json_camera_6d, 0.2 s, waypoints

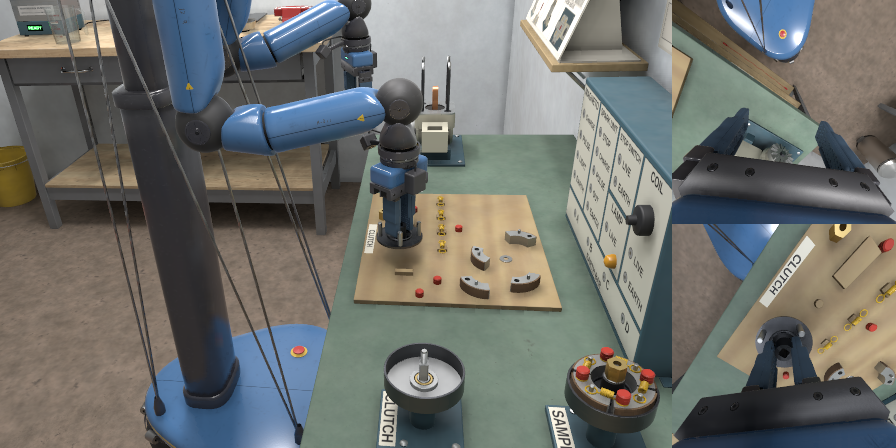R 112 2 1049, 5 87 49, 73 -37 58, 24. L 54 -299 1444, 5 87 48, -30 -45 84, 94. Base. Camera 593, -5 -87 -48
{"right": {"position": [0.112, 0.002, 1.049], "rotation": [-0.682, -0.325, 0.655, 0.730, -0.367, 0.577], "gripper": 0.024}, "left": {"position": [0.054, -0.299, 1.444], "rotation": [-0.952, 0.191, -0.241, -0.303, -0.449, 0.841], "gripper": 0.094}, "base": [0.000, 0.000, 0.000]}

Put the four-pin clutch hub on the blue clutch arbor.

{"right": {"position": [0.111, 0.022, 1.004], "rotation": [-0.674, -0.327, 0.663, 0.737, -0.359, 0.572], "gripper": 0.013}, "left": {"position": [0.054, -0.299, 1.444], "rotation": [-0.952, 0.191, -0.241, -0.303, -0.449, 0.840], "gripper": 0.094}, "base": [0.000, 0.000, 0.000]}
